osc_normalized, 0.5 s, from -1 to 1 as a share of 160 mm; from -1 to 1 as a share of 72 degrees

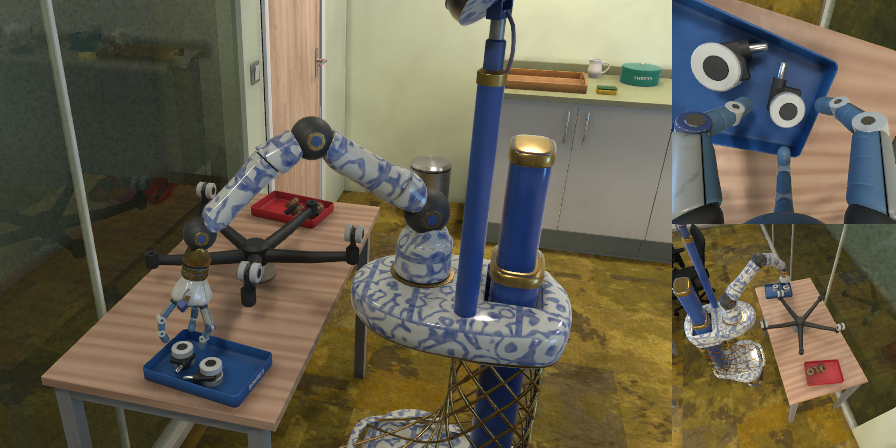R 558 319 79, 13 20 -97, 95 -31 6, 80, tips 0 -48 147, 41 24 147, -41 24 146. Base. Camera -90 1414 967, 23 -87 -44, -97 -26 1

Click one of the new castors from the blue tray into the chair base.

[0.054, 0.048, -0.191, 0.006, 0.000, 0.000, 0.05, 0.000, 0.049, -0.001, -0.035, -0.025, 0.000, 0.035, -0.019, 0.000, 0.000, 0.000, 0.000]
